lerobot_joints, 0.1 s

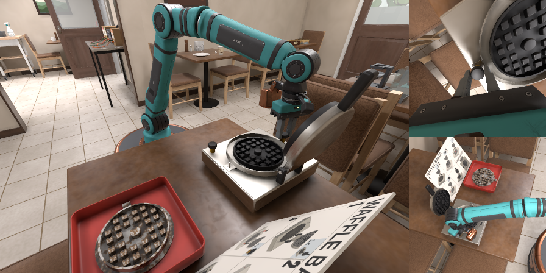R joints -20 20 86 0 74 -148, 800 269 852, 0 0 -100, -20 -98 0, 29. Camera 1151 -236 1200, -74 40 -54, 49 87 -2
{"j1.pos": -20.0, "j2.pos": 19.6, "j3.pos": 86.1, "j4.pos": -0.1, "j5.pos": 73.9, "j6.pos": -148.2, "grip.pos": 27}

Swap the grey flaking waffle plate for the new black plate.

{"j1.pos": -20.0, "j2.pos": 19.6, "j3.pos": 86.0, "j4.pos": -0.1, "j5.pos": 74.1, "j6.pos": -114.2, "grip.pos": 15}
